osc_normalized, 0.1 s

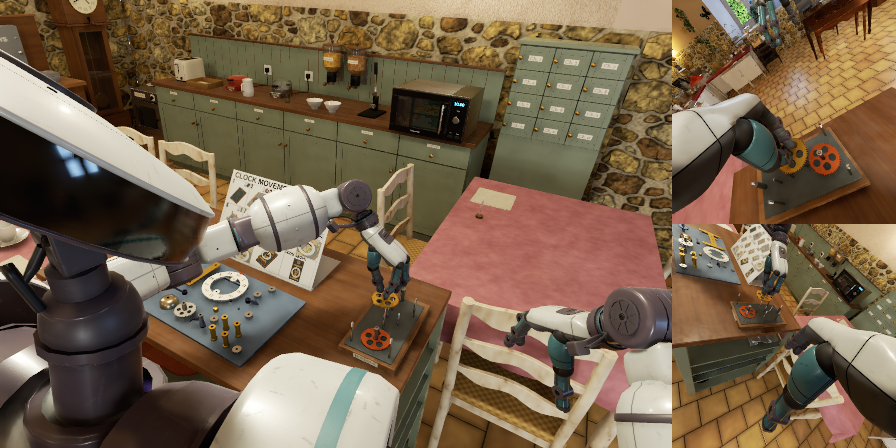R 496 -456 250, -1 0 -100, 87 50 -1, 119, tips 21 -14 152, 30 130 154, 6 130 155. L 726 -136 169, -3 -3 -100, 19 98 -3, 1, tips 21 -47 153, 34 -67 155, 9 -69 154. Base. Camera -108 -245 837, 83 25 -50, 30 -95 3

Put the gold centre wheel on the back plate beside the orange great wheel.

[0.000, 0.000, 0.000, 0.000, 0.000, 0.000, -1.00, 0.000, 0.000, 0.000, 0.000, 0.000, 0.000, 0.000, 0.000, 0.000, 0.001, -0.004, -0.017, 0.000, 0.000, 0.000, 1.00, 0.000, 0.000, 0.000, 0.000, 0.000, 0.000, 0.000, 0.000, 0.000, 0.000, 0.000, 0.000]
